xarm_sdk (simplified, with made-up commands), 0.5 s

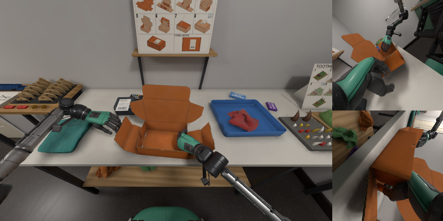R 447 -103 39, 84 -22 -49, 21 97 -7, 0, tips 16 39 124, 20 52 125, 4 53 125, -12 53 121, -27 49 109. L 455 263 75, -3 -37 -93, 9 93 -37, 34, tips 15 -22 124, 21 -71 126, 4 -71 125, -13 -72 122, -28 -74 110. Base. Head 0 38. Camera 125 1 535, 73 0 -69, 0 -100 0
right.set_servo_cartesian([447.4, -103.2, 39.4, -172.3, 60.1, 174.3])
right.set_gripper_position(0)
right.move_thumb(15.6, 39.4, 124.0)
right.move_index(20.3, 52.4, 125.2)
right.move_middle(3.7, 53.0, 124.8)
right.move_ring(-12.1, 52.6, 121.3)
right.move_little(-27.0, 49.1, 109.2)
left.set_servo_cartesian([454.9, 263.3, 74.6, -158.4, 0.4, 174.9])
left.set_gripper_position(301)
left.move_thumb(14.6, -22.2, 124.4)
left.move_index(21.2, -71.1, 125.5)
left.move_middle(3.9, -71.2, 125.3)
left.move_ring(-12.9, -71.5, 121.8)
left.move_little(-27.9, -73.9, 109.6)
base.move(0.0, 0.0, 0.0)
head.move(0.0, 38.2)

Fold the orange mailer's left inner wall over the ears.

right.set_servo_cartesian([448.3, -104.9, 33.3, -171.7, 61.0, 174.7])
right.move_thumb(22.6, 79.2, 99.9)
right.move_index(18.8, 29.8, 113.3)
right.move_middle(4.8, 42.4, 118.7)
right.move_ring(-11.7, 48.1, 119.3)
right.move_little(-27.0, 47.2, 108.2)
left.set_servo_cartesian([456.4, 213.2, 77.0, -149.3, 2.6, 176.2])
left.set_gripper_position(381)
left.move_thumb(15.5, -17.5, 124.4)
left.move_index(21.3, -76.3, 125.6)
left.move_middle(3.9, -76.9, 125.3)
left.move_ring(-13.0, -76.8, 121.8)
left.move_little(-27.9, -78.9, 109.2)
base.move(0.1, 0.0, 0.0)
head.move(0.0, 38.1)
